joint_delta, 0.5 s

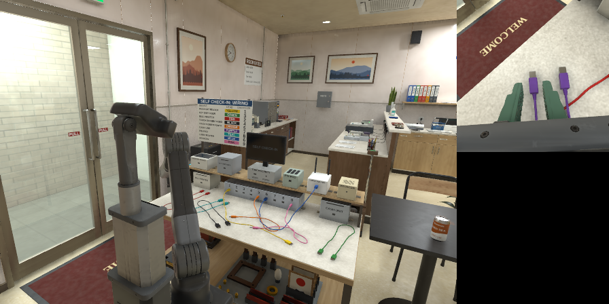R joints -53 36 81 -5 23 7, 513 485 61, 41 49 -77, 77 -64 0, 26. Torso joints 331. Base. Camera -555 -516 656, 83 50 -24, 51 -86 2

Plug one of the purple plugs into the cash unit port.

R503538485516477477500 B500500500
